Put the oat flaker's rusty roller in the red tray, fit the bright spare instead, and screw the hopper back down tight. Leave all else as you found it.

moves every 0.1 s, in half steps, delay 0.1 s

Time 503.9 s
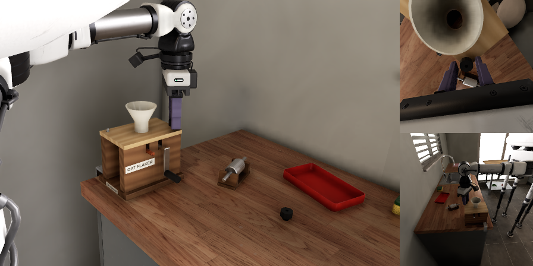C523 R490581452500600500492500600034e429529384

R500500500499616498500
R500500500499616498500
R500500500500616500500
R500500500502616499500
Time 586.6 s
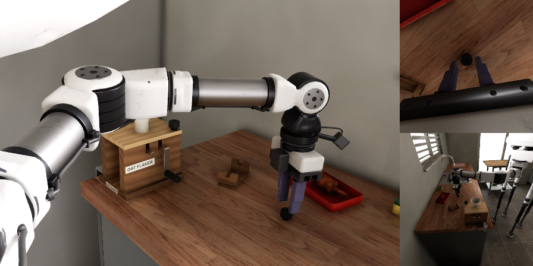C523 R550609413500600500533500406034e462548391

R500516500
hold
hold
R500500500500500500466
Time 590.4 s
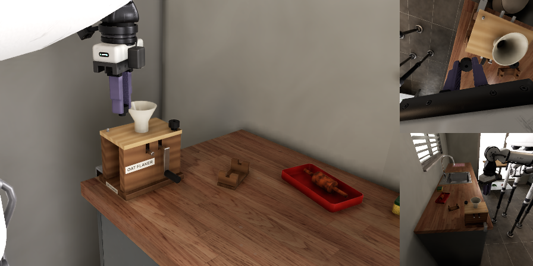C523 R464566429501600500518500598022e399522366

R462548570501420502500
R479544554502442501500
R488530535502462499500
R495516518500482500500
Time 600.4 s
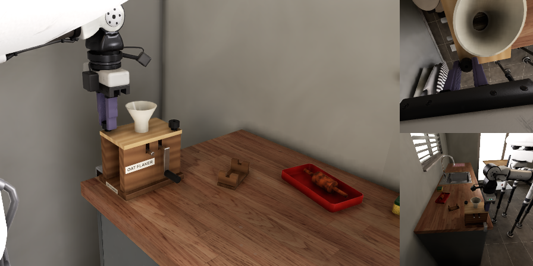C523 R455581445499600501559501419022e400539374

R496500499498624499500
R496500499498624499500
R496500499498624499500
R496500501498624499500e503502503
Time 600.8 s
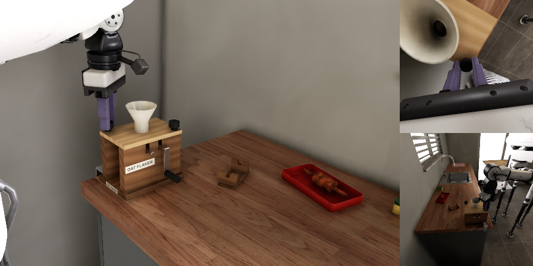C523 R455581445500600501473501404022e399540374

R496500501498622501500e504486499
R496500501498622501500
R496500501498624501500
R496500501498618501500
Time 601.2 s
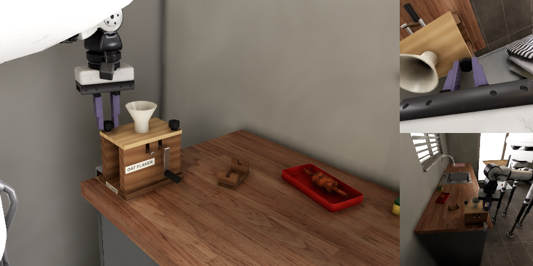C523 R455581444500600501408501460022e399540373

R496500501498588501500
R496500501498554501512
R496500501498526501500
R496500501498510501500
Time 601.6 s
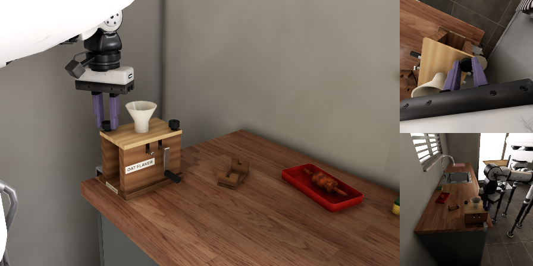C523 R455581444501600500403500524022e399542374

hold
hold
hold
hold
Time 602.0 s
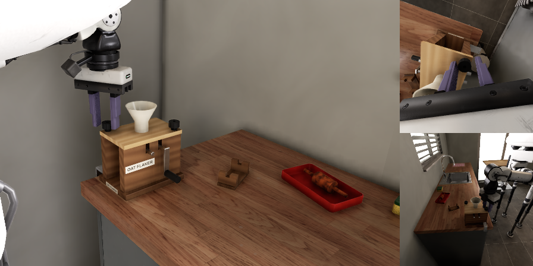C523 R454581445500600500404500528034e399542374

hold
hold
R502500499501450502500
R502500499501402502500
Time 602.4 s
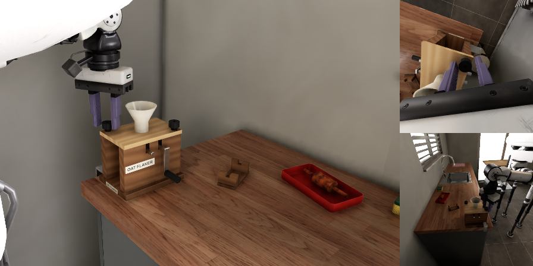C523 R454581445500600500403500525034e400542374

R500500500500378500500
R498500501500376500500
R500500500500376500500
R500500500500376500500
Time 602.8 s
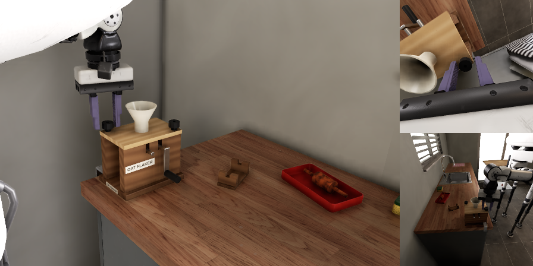C523 R454581445500600500418500443034e400539374

R501500502500376500500
R500500500498376501500
R500500500498376501500
R500498500501376502500
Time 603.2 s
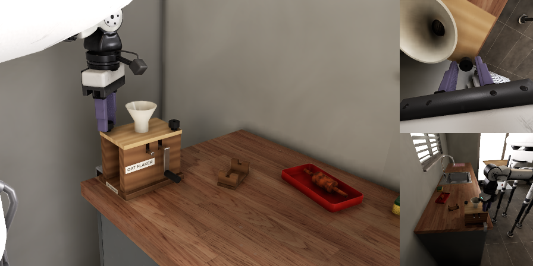C523 R454581445500600500493500400034e400536373

R500500500501376502500
R500500500500376500500
R500500500500376500500
R500500500500376500500e506470492
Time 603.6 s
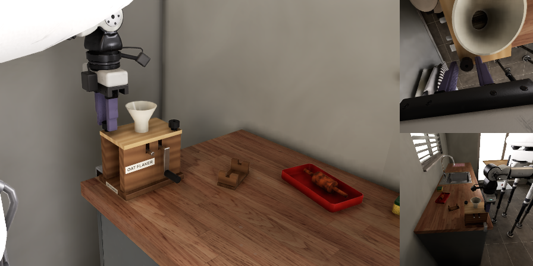C523 R454581445500600500574500432034e401531372

R502500499500376500500e505480494
R500498500500376500500e500498500
R500500500500376500500
R500500500498376501500e500500500
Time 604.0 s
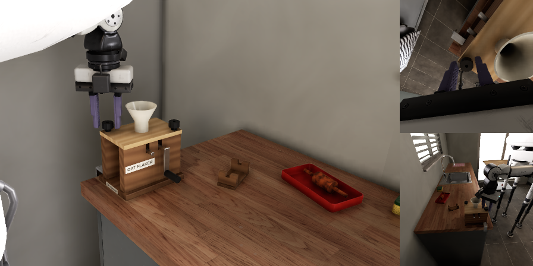C523 R454581445500600500599500515034e401528371

R500500500499376502500e502500501
R500500500499376502500
R500500500501376502500e498504501
R500500500500378500500
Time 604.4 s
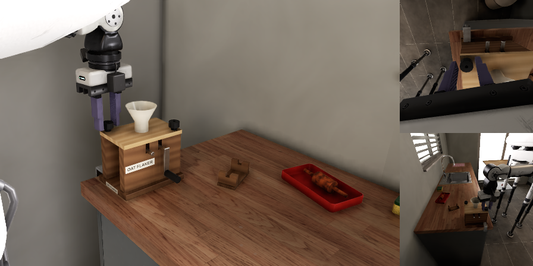C523 R454581445500600500550500586034e402527371

R500502500500378500500
R500498500500382500500e504480493
R500498500500410500500
R498500501500444500466
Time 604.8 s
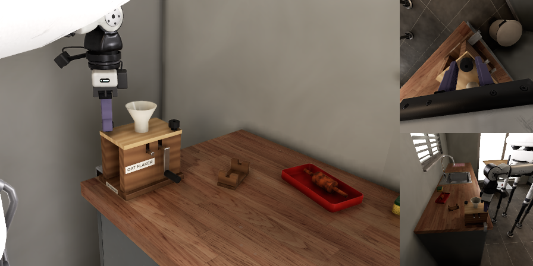C523 R454581444500600500469500595034e402525370

R500500500498474501500
R502500499500490500500
R500500500500498500500
hold
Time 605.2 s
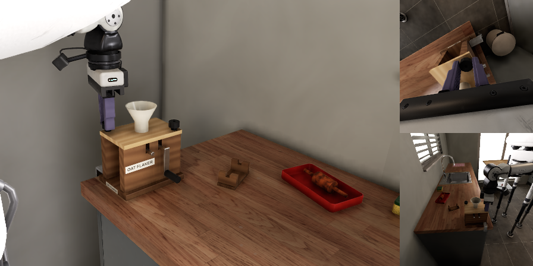C523 R454581445500600500452500588023e403524370

hold
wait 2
R498500501500550500500
R498500501500600500500
R498500501500622500500
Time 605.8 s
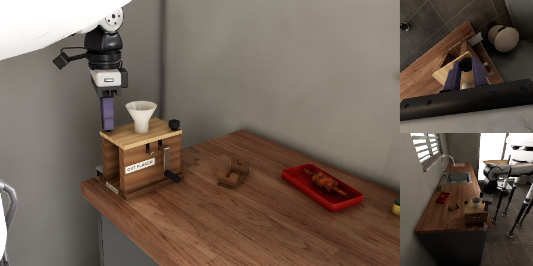C523 R454581445500600500474500596022e402525370

R498502501500622500500
R498502501501624498500
R498502501501624498500
R498502501499624498500
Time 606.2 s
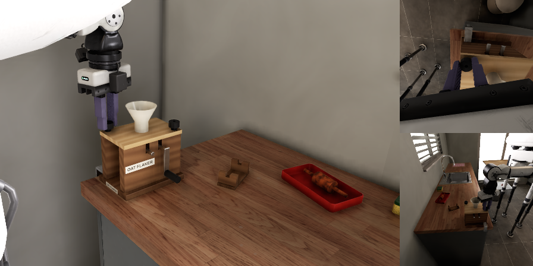C523 R454581445499600500558500581022e401530371

R498502501499624498500
R498502501499624498500
R498502501499624498500
R498502501499624496500
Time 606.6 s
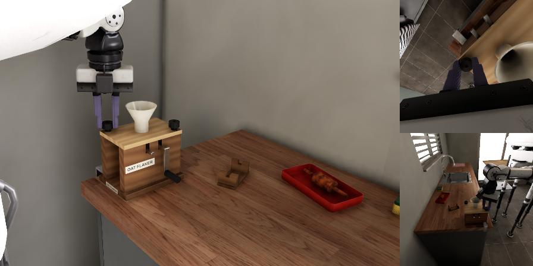C523 R455581445499600500600501506022e400534372

R498502501499624496500
R498502501499624496500
R498502499497624497500
R498502499498624499500
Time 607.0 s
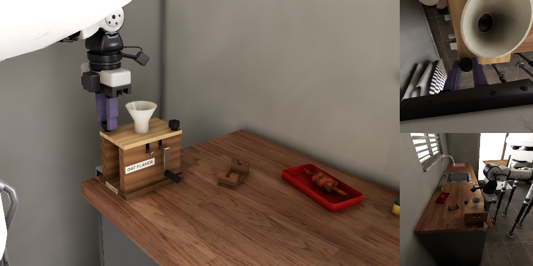C523 R455581445499600501567501426022e400537373

R496502499498622499500
R498502501498622499500e500502500
R496502501498624499500e502494499
R496502501498624499500
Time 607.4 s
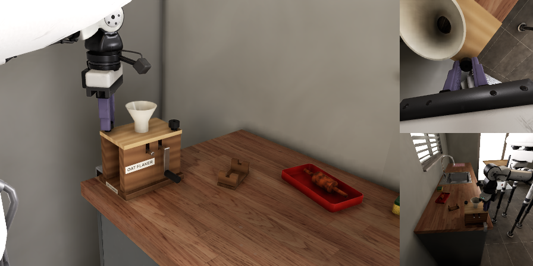C523 R455581445500600501485501401022e399540374

R496502499498624499500
R496502501498624499500
R498502501498624501500e502492499
R498502501498624501500
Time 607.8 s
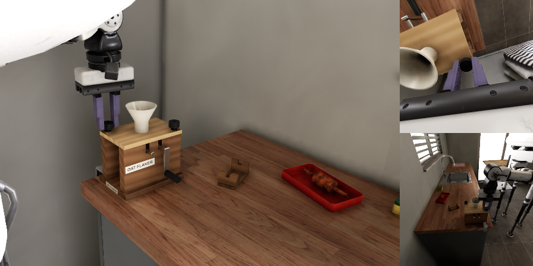C523 R455581445500600501413501450022e399541374

R496502501498618501500
R496502501498588501500
R496502501498554501512
R496502501498526501500
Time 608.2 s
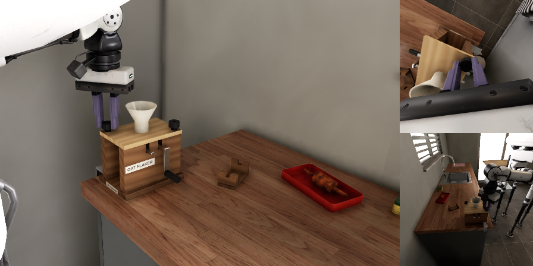C523 R455581445500600501402500521022e399541374

R496502501498510501500
hold
R498502501
hold
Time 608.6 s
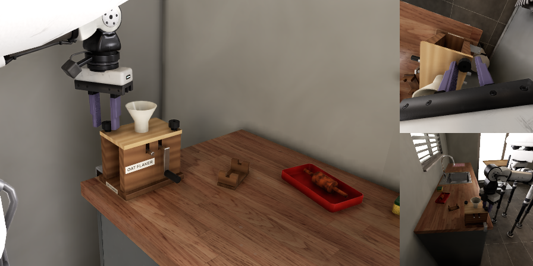C523 R454581445500600500404500528034e399541374

hold
hold
hold
R500500500500450500500
R500500500501402502500
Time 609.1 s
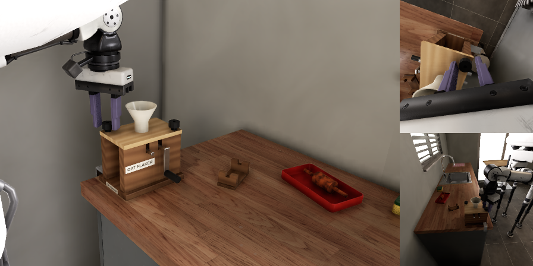C523 R454582445500600500404500528034e400541374

R500500500501378502500
R500498500500376500500e500476494
R500500500500376500500
R500500500500376500500
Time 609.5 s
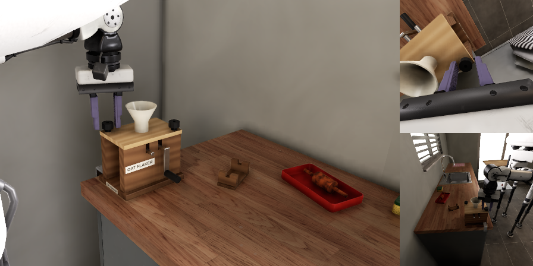C523 R454582445500600500412500452034e400538373

R500500500500376500500
R500500500500376500500
R500500500498376501500
R500500500498376501500
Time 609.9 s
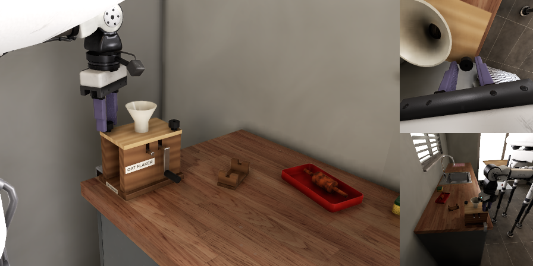C523 R454582445500600500482500402034e400534372

R500498500500376500500
R500498500501376502500
R500500500500376500500
R502500499500376500500e503490497
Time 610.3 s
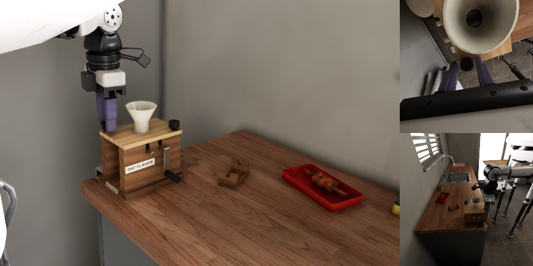C523 R454581445500600500566500425034e401529371

R500500500500376500500e499500498
R500500500500378500500
R500500500500376500500e499504502
R500500500499376502500
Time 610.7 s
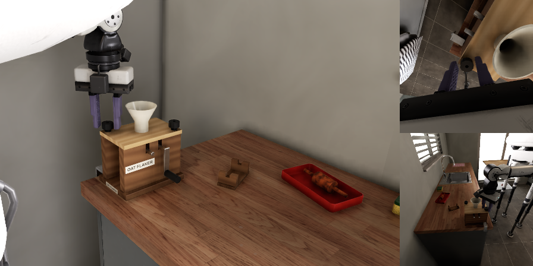C523 R454582445500600500600500503034e401527370

R500502500498376501500e502496501
R500500500500376500500e498504501
R499500498500376500500
R500500500499376502500e501504502
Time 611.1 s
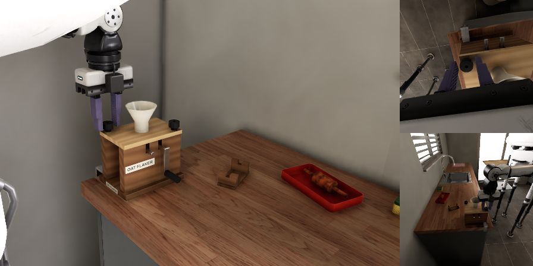C523 R454582445500600500560500580034e401528371

R500498500499376502500e501504504
R500500500500382500500
R500500500500412500500
R500498500500446500466
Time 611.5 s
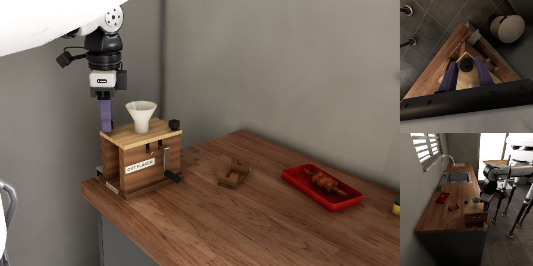C523 R454582445500600500477500597034e401528371

R500500500500474500500
R500500500500490500500
R500500500
hold
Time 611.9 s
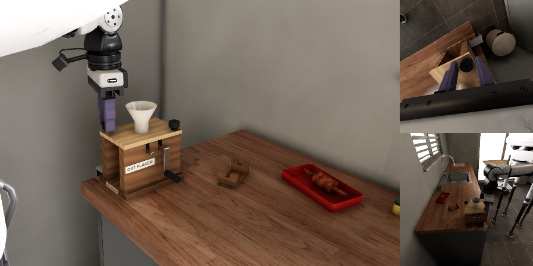C523 R454581445500600500452500588034e402526370

R500500500500500500500
hold
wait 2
R500500500500550500500
R500502500500600500500
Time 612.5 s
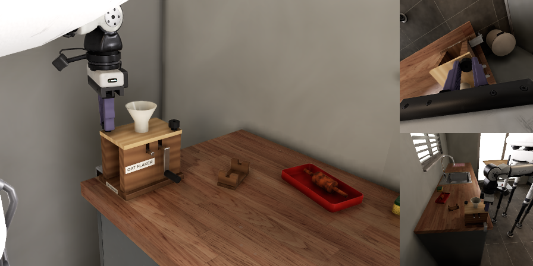C523 R454581445500600500452500588022e402526370

R500502500500622500500
R500502500500622500500
R500502500499624498500
R498502501499624498500
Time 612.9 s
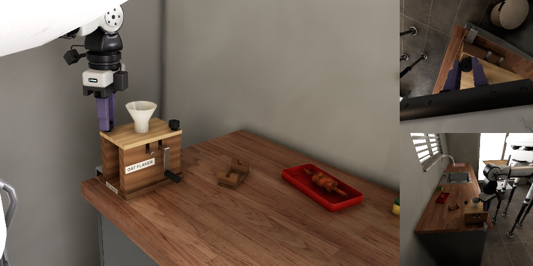C523 R454581445500600500528500596022e401530371

R498502501499624498500
R498502499499624498500
R499502498499624498500
R498502499499624498500
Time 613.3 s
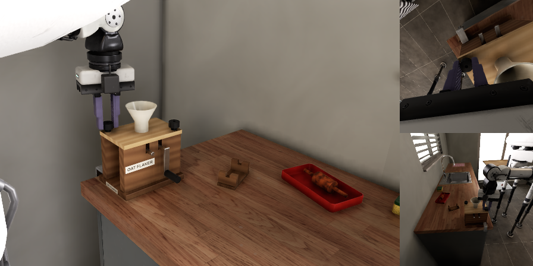C523 R454581445499600500593501538022e400534373

R498502499499624498500
R498502499499624498500
R498502499498622499500
R496502499498622499500
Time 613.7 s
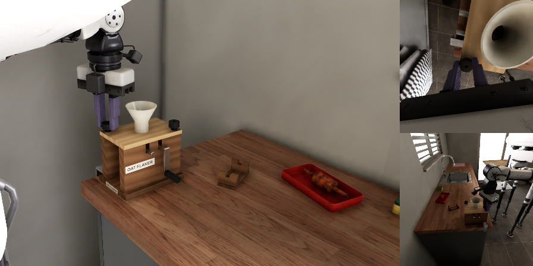C523 R455581445499600501588501452022e400538373

R496502499498624499500
R496502499498624499500e500500500
R496502499498624499500
R496502499498624499500
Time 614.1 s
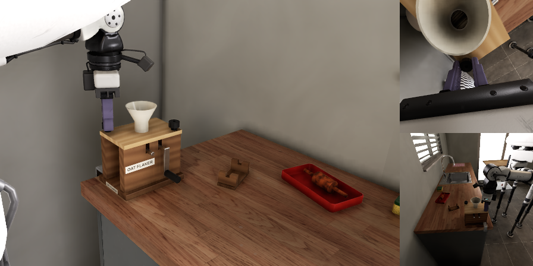C523 R455581445499600501518501402022e400540374

R496502499498624499500
R496502501498624499500e500502500
R496502501498624501500e501488498
R496502501498622501500
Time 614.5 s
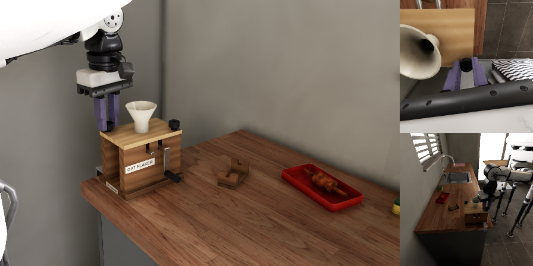C523 R455581445500600501434501425022e399541374

R496502501498622501500
R496502501498618501500
R496502501498590501500
R496502501498554501512
